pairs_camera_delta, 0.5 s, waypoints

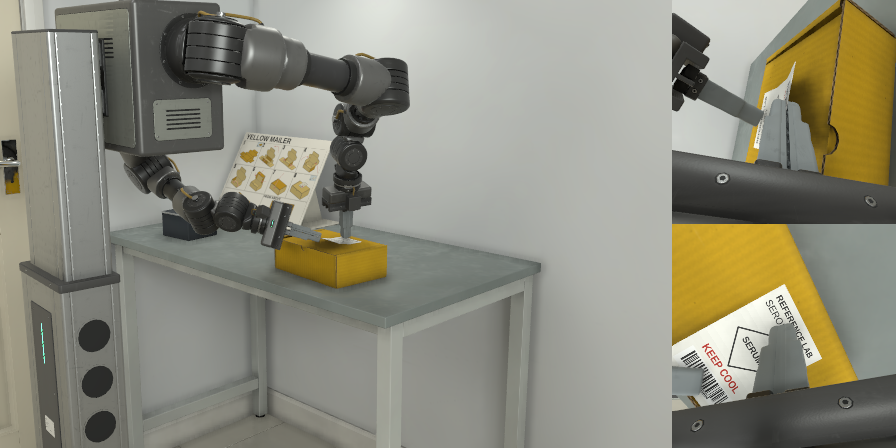R 23 20 1937, -3 90 44, 90 -17 39, 0. L -48 30 1890, 96 28 2, -28 96 -4, 0. Base. Camera 525, 0 -98 -21

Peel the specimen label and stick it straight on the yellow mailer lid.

R: position x=+0 y=+12 z=+2 rotation rx=+0.1 ry=+0.1 rz=-0.1 | L: position x=+0 y=+0 z=+0 rotation rx=+0.0 ry=-0.1 rz=+0.0 grip=-1 | base forward=+0 left=+0 turn_left=+0.0
